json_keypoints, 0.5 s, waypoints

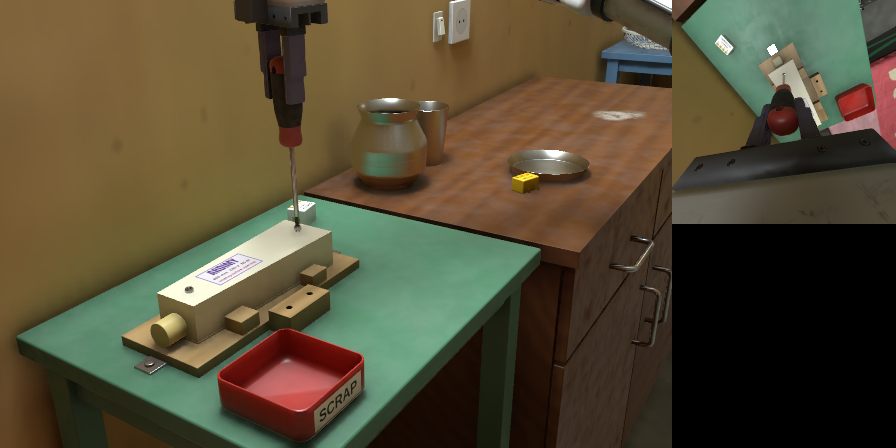R 751 153 1008, -1 0 -100, -95 30 0, 31. Base. Camera 243 770 1179, 54 -75 -39, -82 -57 -3
{"arm": {"points": [751.3, 153.7, 1127.8, 775.0, 145.8, 1007.7, 726.4, 160.9, 1007.9]}, "base": [0.0, 0.0, 0.000]}

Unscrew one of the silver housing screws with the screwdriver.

{"arm": {"points": [745.1, 153.8, 1123.9, 757.9, 169.1, 1003.7, 732.1, 136.7, 1004.0]}}
